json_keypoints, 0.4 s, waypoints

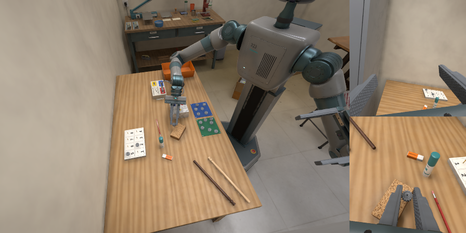R 584 -156 95, 50 51 -70, 72 -69 1, 23. L 457 378 452, 86 -50 -7, -45 -82 34, 128. Base. Camera 932 338 864, -38 -53 -76, -80 61 -2
{"right": {"points": [523.7, -216.8, 179.3, 568.1, -140.9, 94.9, 599.0, -170.4, 95.4]}, "left": {"points": [353.5, 438.3, 460.5, 423.9, 317.3, 477.4, 490.3, 439.4, 426.5]}, "base": [0.0, 0.0, 0.000]}

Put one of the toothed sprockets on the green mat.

{"right": {"points": [407.8, -145.7, 173.8, 422.2, -60.3, 88.4, 458.3, -75.3, 88.4]}, "left": {"points": [353.5, 438.5, 460.4, 423.9, 317.5, 477.3, 490.3, 439.6, 426.4]}}
